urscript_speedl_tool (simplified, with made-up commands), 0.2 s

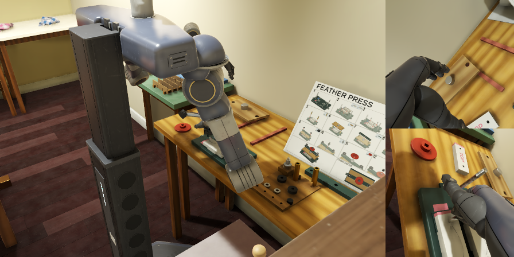R 38 753 1178, 0 100 0, 9 0 100, 0, tips 65 96 80, 22 51 74, 5 51 78, -12 48 73, -29 46 64. L 98 568 1394, 0 100 0, -97 0 -26, 96, tips 15 12 123, 21 -106 124, 4 -106 125, -13 -107 122, -28 -104 102. Base. Camera 807, -2 51 86, 100 3 0

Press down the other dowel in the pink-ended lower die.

right: speedl(in_tool([0.007, -0.011, 0.027, 0.00, 0.00, 0.00]), a=5)
right: rq_move(255)
right: set_thumb([0.000, 0.000, 0.000])
right: set_index([0.000, 0.000, 0.000])
right: set_middle([0.000, 0.000, 0.000])
right: set_ring([0.000, 0.000, 0.000])
right: set_little([0.000, 0.000, 0.000])
left: speedl(in_tool([0.000, 0.000, 0.000, 0.00, 0.00, 0.00]), a=5)
left: rq_move(0)
left: set_thumb([0.000, 0.000, 0.000])
left: set_index([0.000, 0.000, 0.000])
left: set_middle([0.000, 0.000, 0.000])
left: set_ring([0.000, 0.000, 0.000])
left: set_little([0.000, 0.000, 0.000])
set_base([0.000, 0.000, 0.00])
